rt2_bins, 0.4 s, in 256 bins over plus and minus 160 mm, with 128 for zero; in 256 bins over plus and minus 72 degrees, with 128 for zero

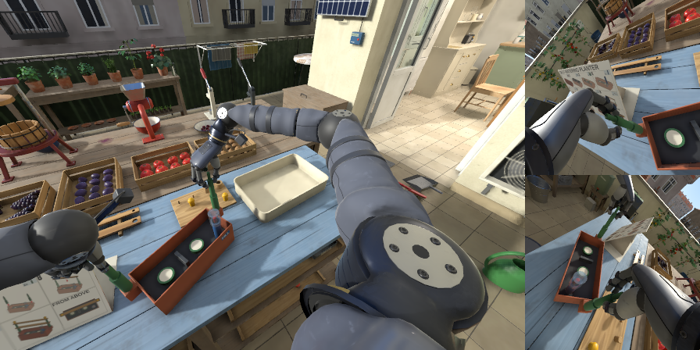R 571 -290 240, 0 -1 -100, 18 98 -1, 18, tips 15 30 125, 24 63 126, 6 63 126, -10 41 66, -21 39 59. L 517 44 242, 0 -1 -100, -91 -41 0, 18, tips 15 -30 125, 24 -63 126, 6 -64 126, -10 -40 66, -22 -39 59. Base. Head -46 40. Camera 109 -61 682, 53 -55 -65, -72 -69 0

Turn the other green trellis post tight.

0 129 129 129 129 128 158 228 128 126 128 128 122 128 128 124 128 128 128 128 128 128 128 128 128 128 128 128 157 228 128 128 128 128 128 128 128 134 127 128 128 128 128 128 128 128 128 128 128 128
